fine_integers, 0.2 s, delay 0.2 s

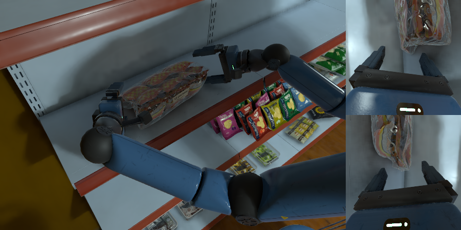R 675 148 543, 77 52 -37, 32 20 93, 94. L 687 442 542, 75 -54 -37, -30 21 -93, 94. Camera 178 618 1047, 55 -39 -73, -59 -81 -1
67537,14797,54292,10618,19793,13414,9400,68664,44157,54202,-10313,19995,-13573,9378

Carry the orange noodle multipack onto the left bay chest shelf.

61954,10059,55703,11414,19049,12915,9400,63084,49013,55551,-11054,19317,-13123,9378
